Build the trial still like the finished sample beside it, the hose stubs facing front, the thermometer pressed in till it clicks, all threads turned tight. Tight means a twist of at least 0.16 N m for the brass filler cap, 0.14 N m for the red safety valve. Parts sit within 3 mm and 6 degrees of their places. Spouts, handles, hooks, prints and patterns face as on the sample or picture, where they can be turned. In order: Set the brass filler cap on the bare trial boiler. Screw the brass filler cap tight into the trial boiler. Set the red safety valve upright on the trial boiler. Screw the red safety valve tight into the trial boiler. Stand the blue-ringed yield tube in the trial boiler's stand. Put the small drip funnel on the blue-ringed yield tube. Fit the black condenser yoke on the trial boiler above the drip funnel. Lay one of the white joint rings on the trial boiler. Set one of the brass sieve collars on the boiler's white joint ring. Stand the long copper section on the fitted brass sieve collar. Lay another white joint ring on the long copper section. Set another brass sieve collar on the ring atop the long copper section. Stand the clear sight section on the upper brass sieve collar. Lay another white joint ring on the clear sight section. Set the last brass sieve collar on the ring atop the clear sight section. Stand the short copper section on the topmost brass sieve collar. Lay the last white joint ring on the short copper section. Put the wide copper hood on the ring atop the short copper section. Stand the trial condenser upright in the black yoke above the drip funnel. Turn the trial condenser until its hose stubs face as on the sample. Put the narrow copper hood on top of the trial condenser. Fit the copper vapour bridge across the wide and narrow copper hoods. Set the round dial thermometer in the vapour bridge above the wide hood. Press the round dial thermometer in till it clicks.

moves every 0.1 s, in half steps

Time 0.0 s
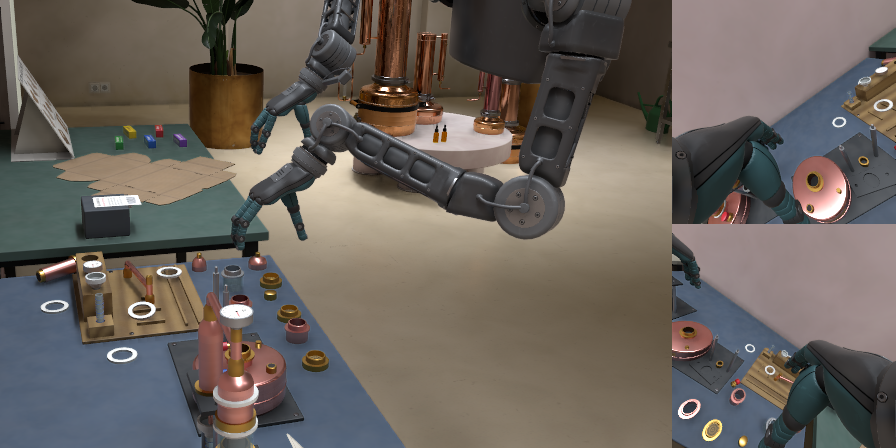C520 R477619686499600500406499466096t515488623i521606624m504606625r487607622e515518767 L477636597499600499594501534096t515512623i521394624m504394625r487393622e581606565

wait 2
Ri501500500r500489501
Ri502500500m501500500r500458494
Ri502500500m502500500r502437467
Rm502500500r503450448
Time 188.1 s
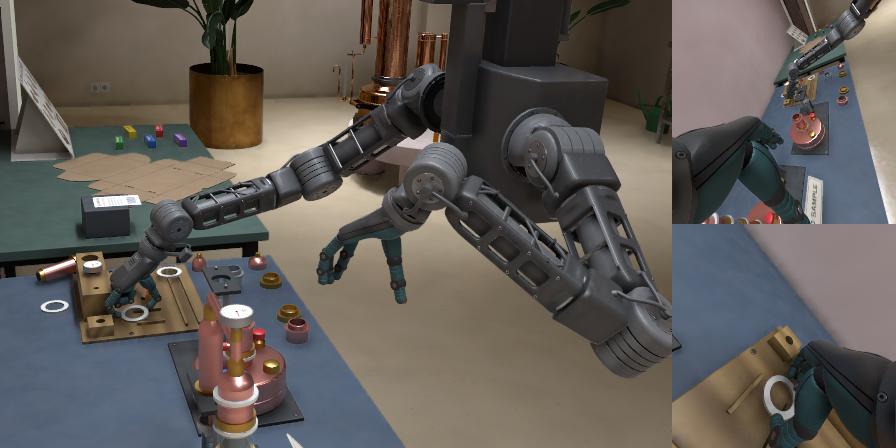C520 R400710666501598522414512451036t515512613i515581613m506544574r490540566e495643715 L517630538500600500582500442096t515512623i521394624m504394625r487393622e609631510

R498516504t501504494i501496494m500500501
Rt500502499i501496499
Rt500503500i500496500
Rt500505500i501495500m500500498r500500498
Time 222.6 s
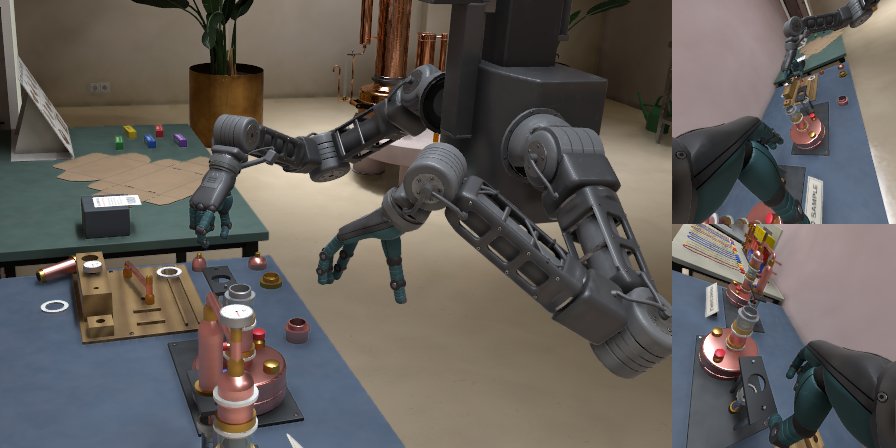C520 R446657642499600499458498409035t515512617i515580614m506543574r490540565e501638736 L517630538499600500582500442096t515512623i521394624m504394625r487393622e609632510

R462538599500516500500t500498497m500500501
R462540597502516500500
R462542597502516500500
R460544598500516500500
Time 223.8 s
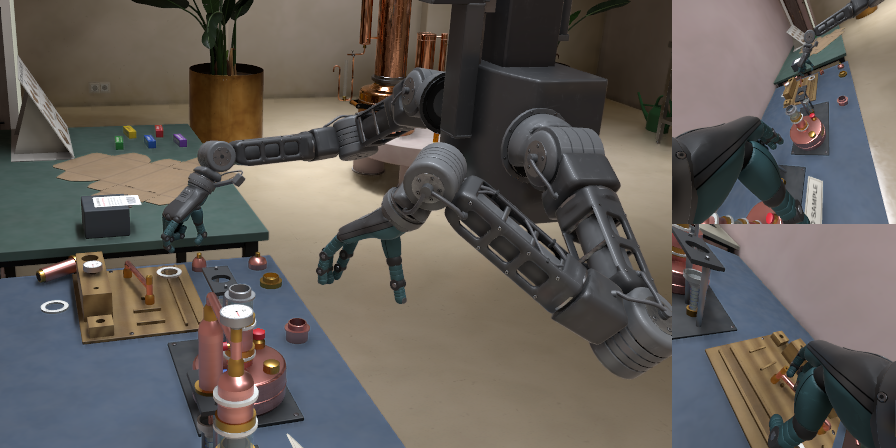C520 R421686700499600500431499428038t515510614i515583615m506543574r490540566e517632756 L517630538499600500582500442096t515512623i521394624m504394625r487393622e609631510

R455562582500514500500
R457562576500514500500
R458556568502512500500
R468546549502508500500
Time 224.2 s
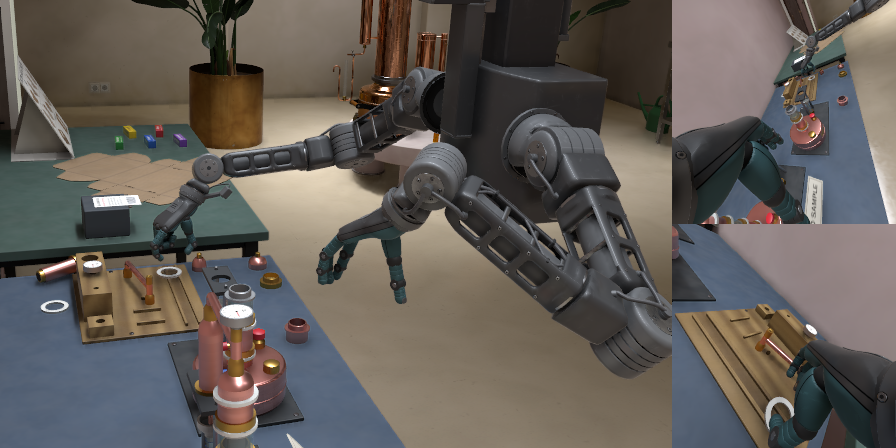C520 R412699716500600500424500435038t515510614i515583615m506543574r490540566e515636751 L517630538499600500582500442096t515512623i521394624m504394625r487393622e609631510

R477530531502506500500
R489516514
R494506506
hold
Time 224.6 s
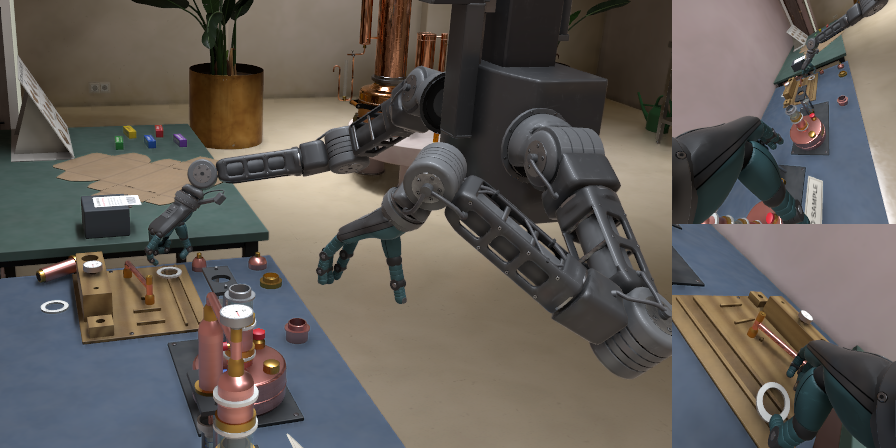C520 R409703721500600500423501437038t515510614i515583615m506543574r490540566e512637748 L517630538499600500582500442096t515512623i521394624m504394625r487393622e609631510

R500500500
hold
R502506500502500502500
R500512500506500502500
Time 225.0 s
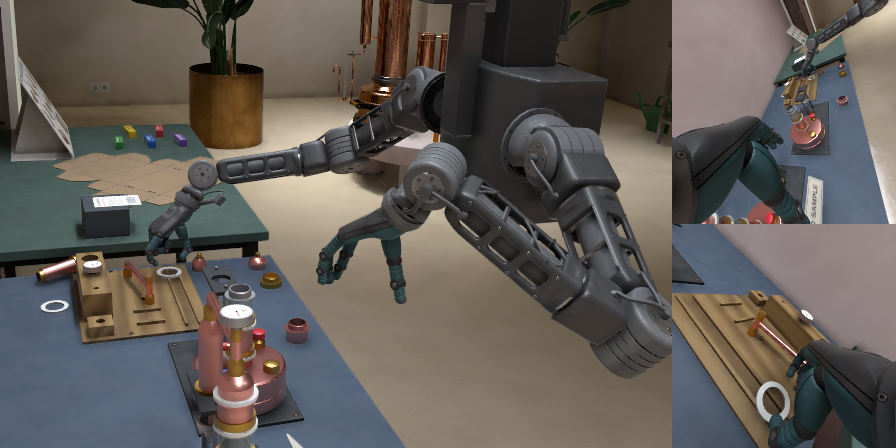C520 R409704721499600501423501437038t515510614i515583615m506543574r490540566e513637748 L517630538499600500582500442096t515512623i521394624m504394625r487393622e609631510

R500522498508500502500
R500528498506500502500
R502530498
R502524500502500500500t500501498i500498497
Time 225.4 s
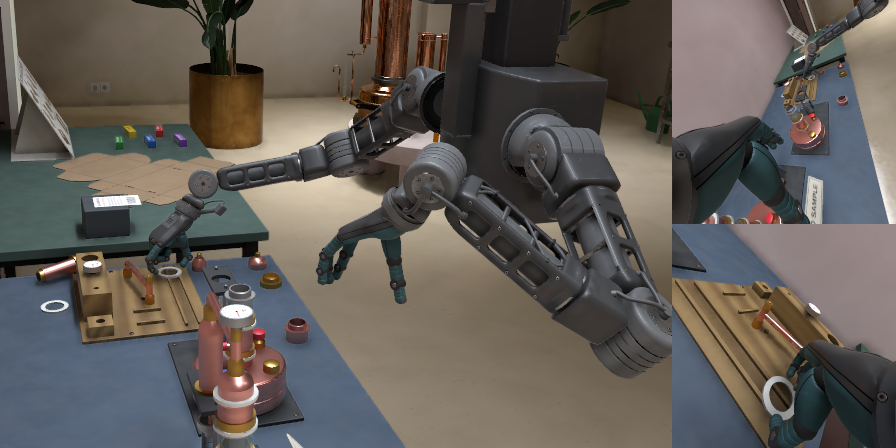C520 R409709720499600505423502437038t515510614i515583614m506543574r490540566e512639747 L517630538499600500582500442096t515512623i521394624m504394625r487393622e609631510

R500518500t500505493i500495493
R498514500t500505494
R500510500t501505495i501496496
R500506500t500503502i501496500m500500499r500500499
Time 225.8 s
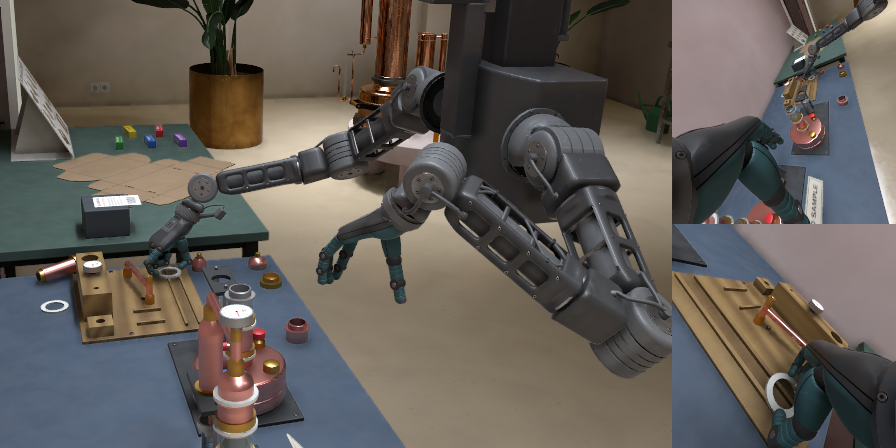C520 R408711721499600506423503437033t516515608i516581608m506543574r490540566e512640745 L517630538499600500582500442096t515512623i521394624m504394625r487393622e609631510

Ri500494500m500500498r500500498
R502502500m500500497r500500497
R504500500t499504501i500496500m500500497
R504496502r500500498
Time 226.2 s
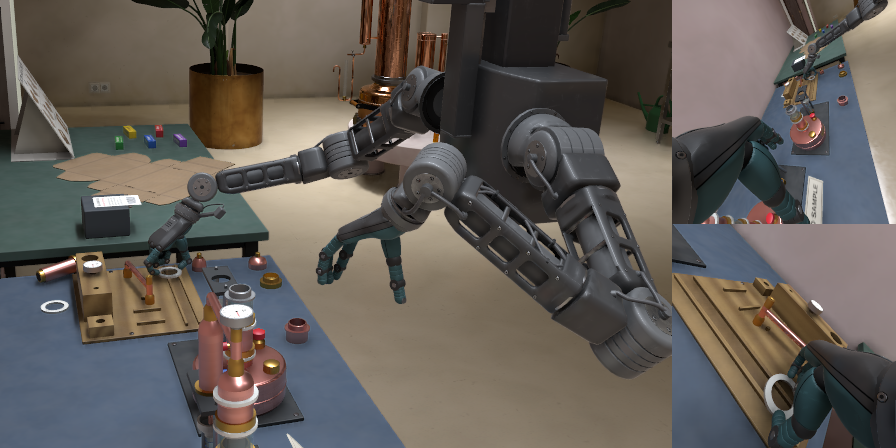C520 R408710720499600506423503437032t515514610i516579609m506544571r490540564e512640746 L517630538499600500582500442096t515512623i521394624m504394625r487393622e609631510

R502486500
R500470500t500505499i501495499m500500499r500501499
R500464500t500506499i501494499r500501499
R500466502t500507498i501494498m500500498r500501499
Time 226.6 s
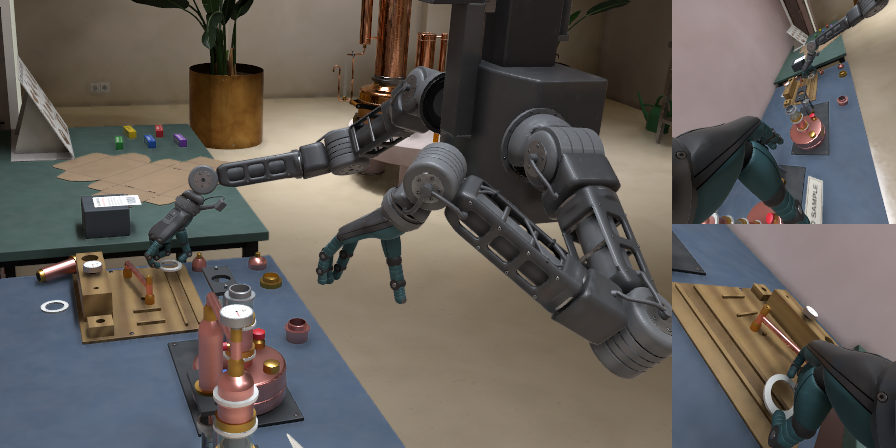C520 R409705721499600506423503437032t515514610i516579609m506544570r490541562e513638748 L517630538499600500582500442096t515512623i521394624m504394625r487393622e609631510

R500478502i501493498r500500499
Rt501508498i501492498r500500498
Rt501509498m500500499
hold
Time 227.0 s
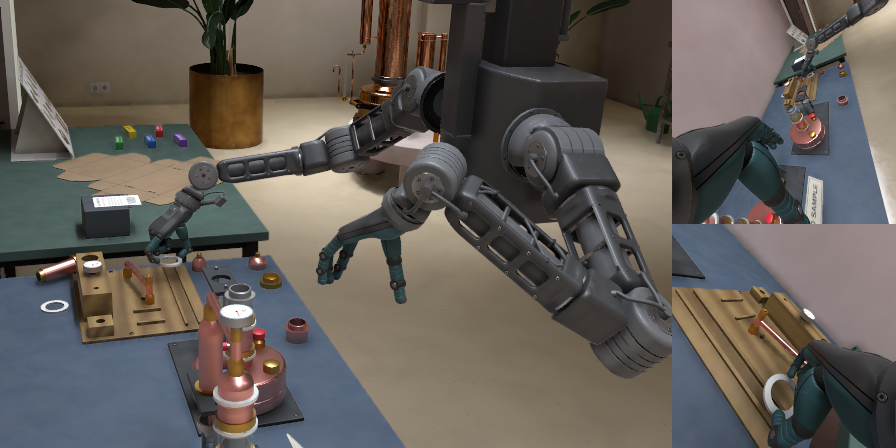C520 R409703721499600506423503437032t516514610i516579609m506544568r490541560e513637749 L517630538499600500582500442096t515512623i521394624m504394625r487393622e609631510

Rt500511498i501490497m500500498
R502496492
R507490482t500512498i501489497r500501499
R517480461500498500500
R526468443500496500500t500514497i502487496m500501499r500501498
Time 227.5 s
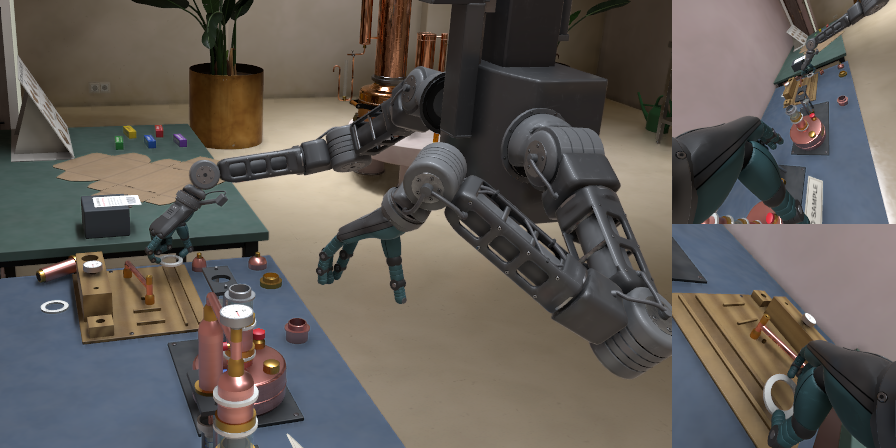C520 R410701717499600506423503436032t516514610i516579609m506544567r490542559e514636750 L517630538499600500582500442096t515512623i521394624m504394625r487393622e609631510

R533460423500494500500
R537454413498494498500
R539452409498494498500t501516496i502485496m500500499r500500499
R541450408500494498500
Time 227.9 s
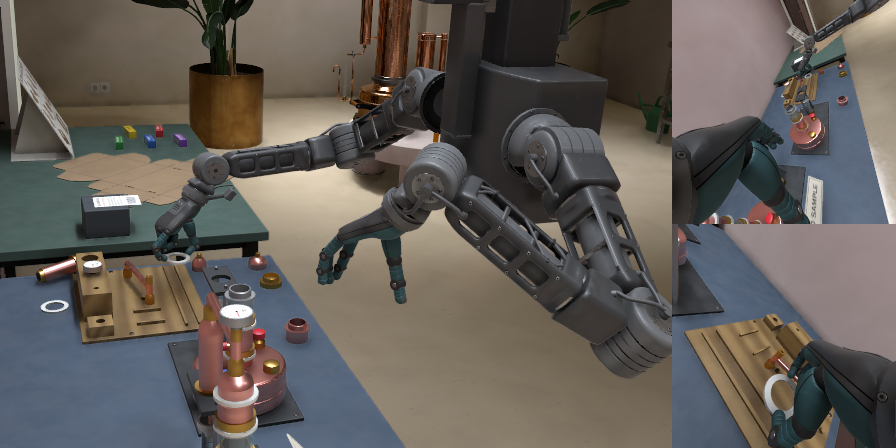C520 R417692700499600505426503433033t515514610i516579609m506545566r490543558e516635752 L517630538499600500582500442096t515512623i521394624m504394625r487393622e609631510

R541450406500494500500t501517496i503484495m500500498
R539448407498494500500
R539448407498494498500t501518495i503483494r500501499
R539448409500494498500
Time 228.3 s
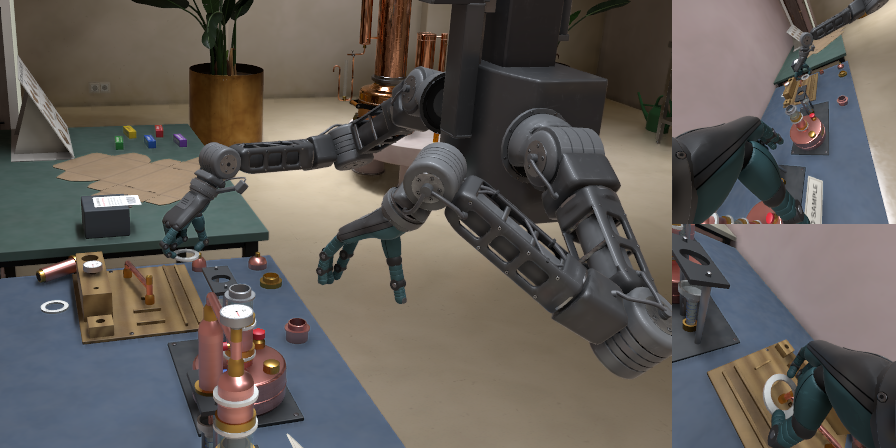C520 R426682681499600505428503430033t516514610i516578609m506545564r490543557e514636750 L517630538500600500582500442096t515512623i521394624m504394625r487393622e609631510

R539448409500494498500
R539450409500492500500
R539450409498492500500
R541452406498492498500
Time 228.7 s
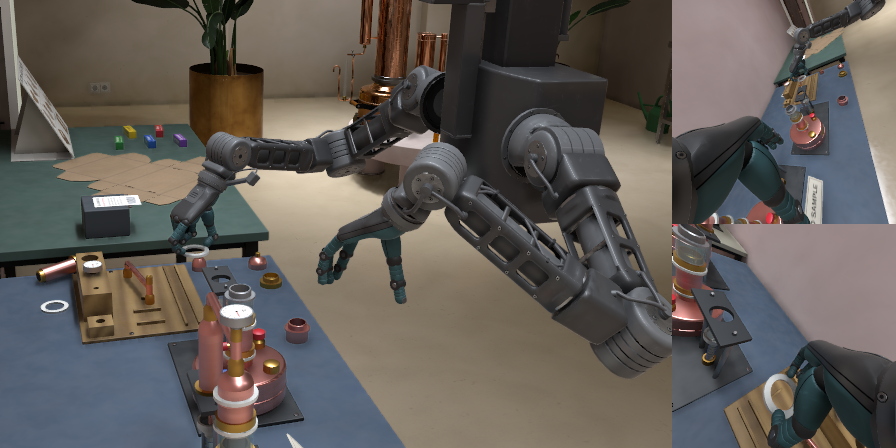C520 R434671662499600505432503427033t516514610i516578609m506545564r490543556e509639744 L517630538500600500582500442096t515512623i521394624m504394625r487393622e609631510

R541452406500492498500
R541454404500492498500
R543458404500492498500
R543462404500492498500
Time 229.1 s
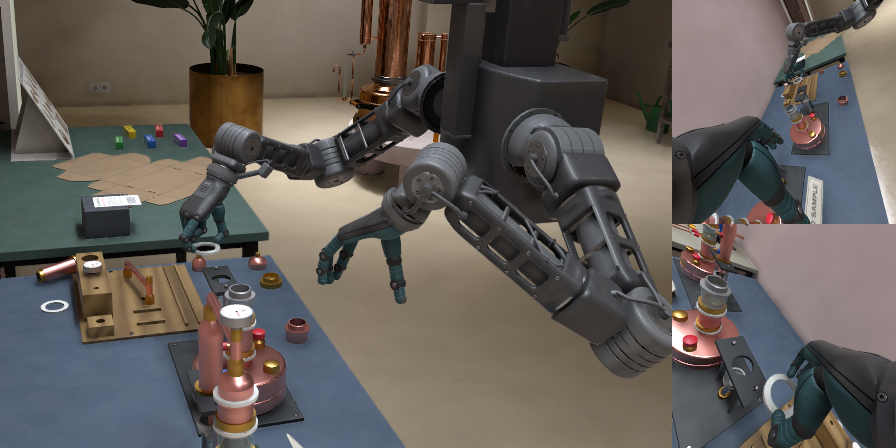C520 R442662643500600505436504423033t516514610i516578609m506545564r490543556e502642732 L517630538500600500582500442096t515512623i521394624m504394625r487393622e609631510

R542464402498490500500
R542468402498490500500
R544472400500490500500
R544476400500492498500
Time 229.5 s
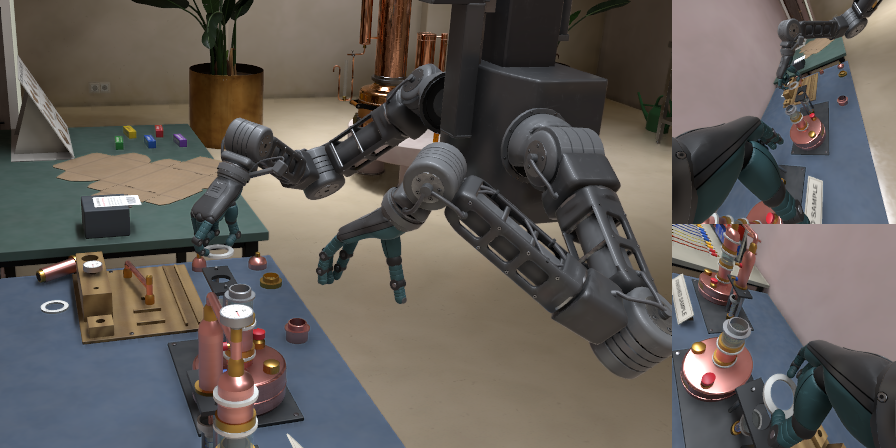C520 R451655622500600505441504419033t516514610i516578609m506545564r490543556e495643716 L517630538500600500582500442096t515512623i521394624m504394625r487393622e609631510

R544482398500492498500
R544486398500492500500
R540490402498492500500
R537492411498492500500
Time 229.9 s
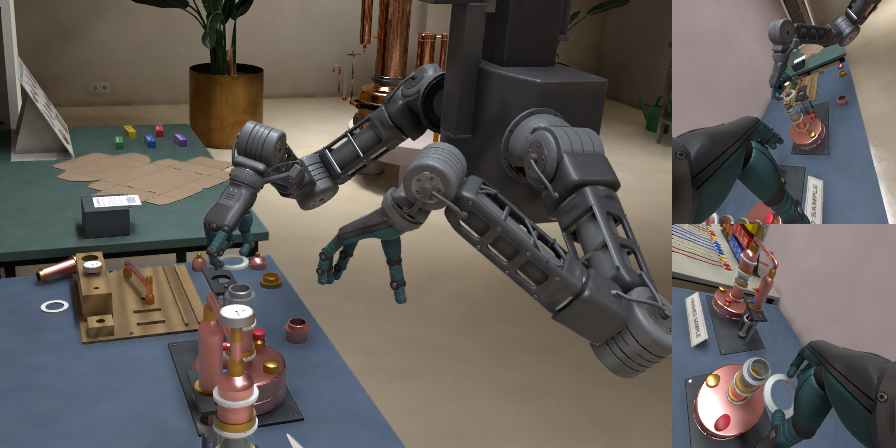C520 R460652602500600505446504416033t516514610i516578609m506545564r490543556e492643698 L517630538500600499582500442096t515512623i521394624m504394625r487393622e609631510

R528496433498494500500
R516496455500496500500
R507498478
hold
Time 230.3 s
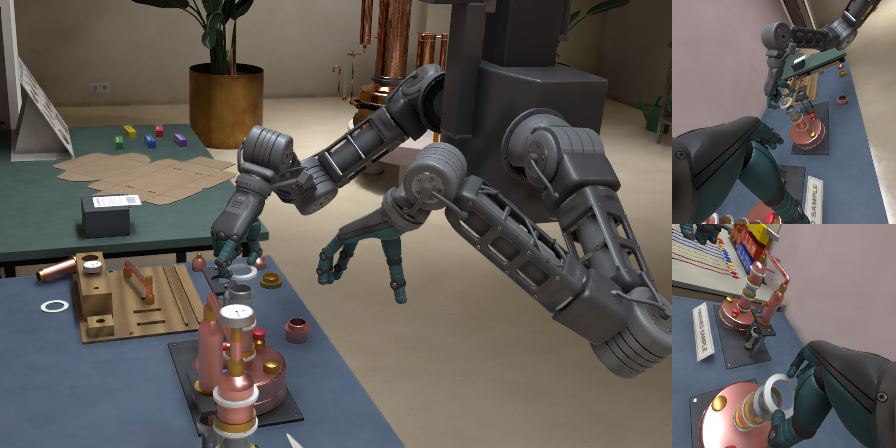C520 R464651591500600505448504414033t516514610i516578609m506545564r490543556e491642689 L517630538500600500582500442096t515512623i521394624m504394625r487393622e609631510

R502500498
hold
R500500500
R500506500
R500514502
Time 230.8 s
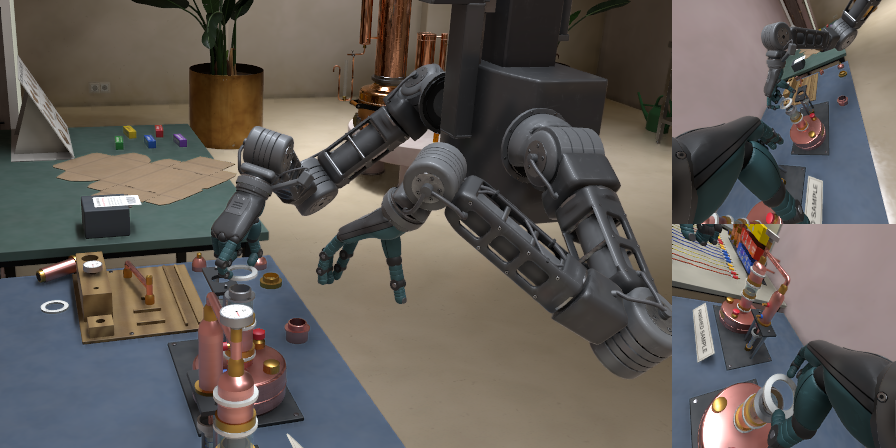C520 R464652591500600504448504414033t516514610i516578609m506545564r490543556e492643689 L517630538499600500582500442096t515512623i521394624m504394625r487393622e609631510

R500524502
R500530500
R500528500
R500520500498500500500
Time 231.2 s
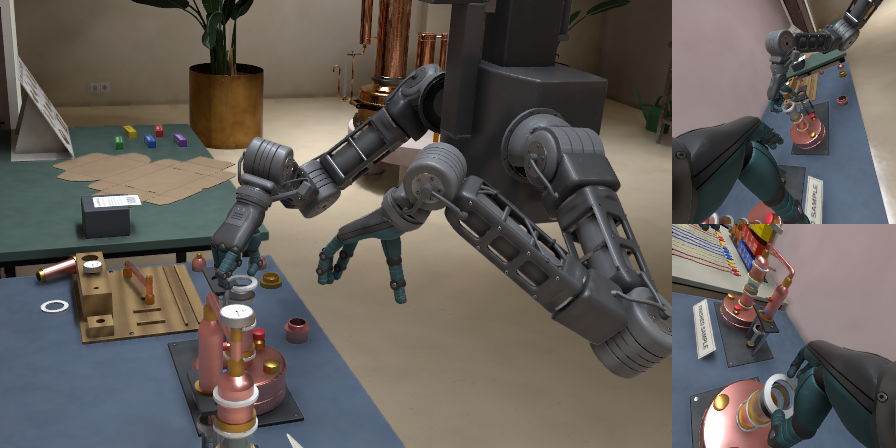C520 R464657591500600504448504414033t516514610i516578609m506545564r490543556e493644691 L517630538499600500582500442096t515512623i521394624m504394625r487393622e609631510

R500516500
R500516500
R500516500
R500516500
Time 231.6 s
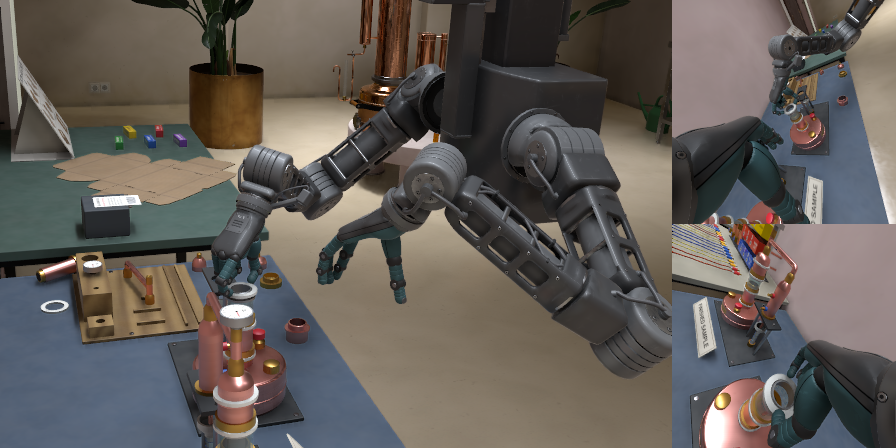C520 R464660591500600503449503414033t516514610i516578609m506545564r490543556e494646692 L517630538499600500582500442096t515512623i521394624m504394625r487393622e609631510

R500510500
Ri502483495m500501499
hold
hold
Rt501512497i501489497
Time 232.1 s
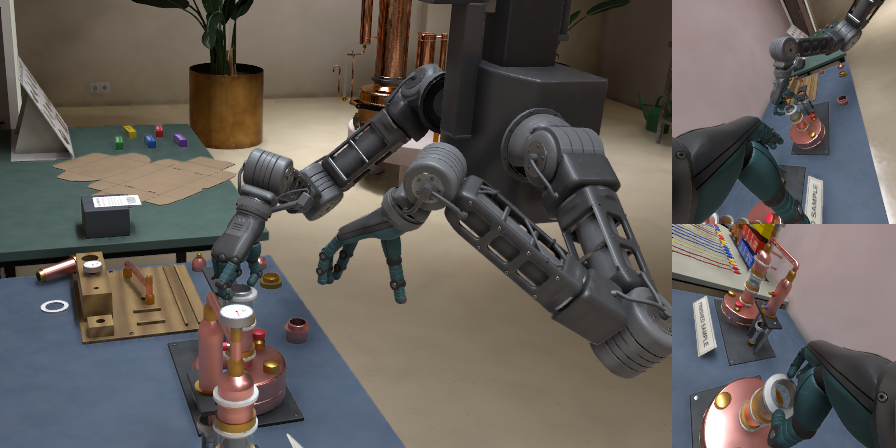C520 R464661591500600503448503414033t516514610i516579609m506545563r490543556e495646692 L517630538499600500582500442096t515512623i521394624m504394625r487393622e609631510

Rt500503500i500497500
Rt500498503i500501503
Rt499496506i500504506
Rt499495508i500505508
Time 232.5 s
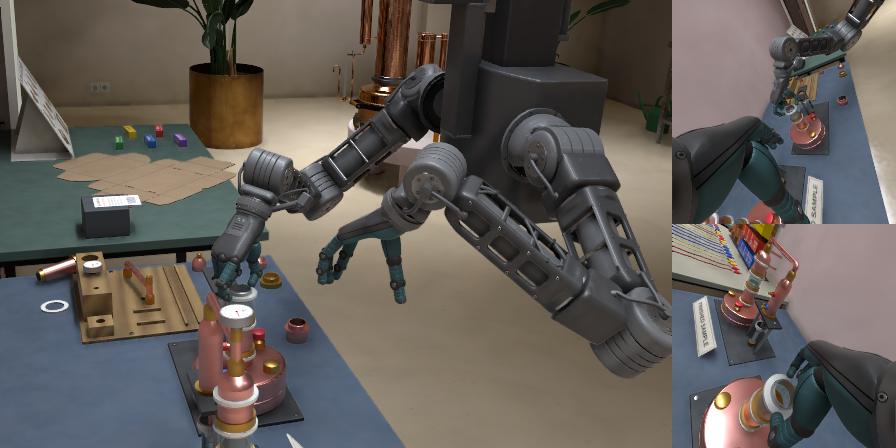C520 R464661591500600504448503414038t516511614i516582614m506545563r490543556e495646692 L517630538499600500582500442096t515512623i521394624m504394625r487393622e609631510

Rt498497505i500503505
Rt500499502i500502503m500499502r500499501
R498500500m500498506r500498505
R498498500t501499499m500498507r500497507
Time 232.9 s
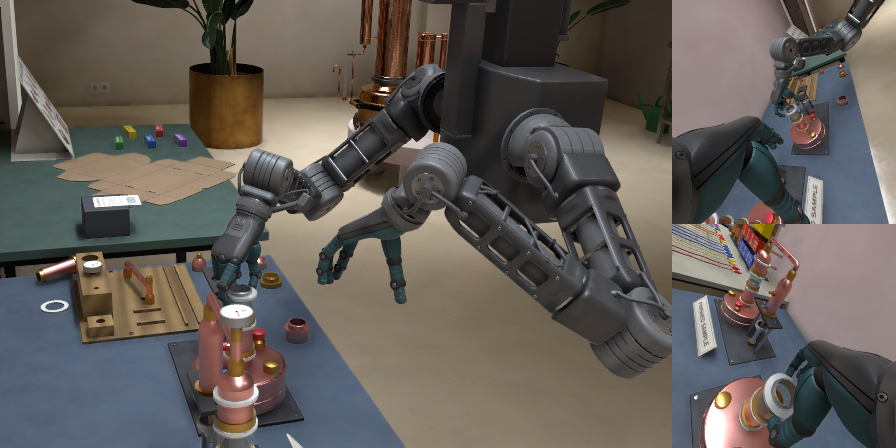C520 R464662591500600504448503414040t515509618i516585619m506544567r490542559e495646692 L517630538499600500582500442096t515512623i521394624m504394625r487393622e609631510

R500490500i499501500m500499507r500498506
R500480500m500500505r500499504
R500466498m500500504r500500503
R500458500
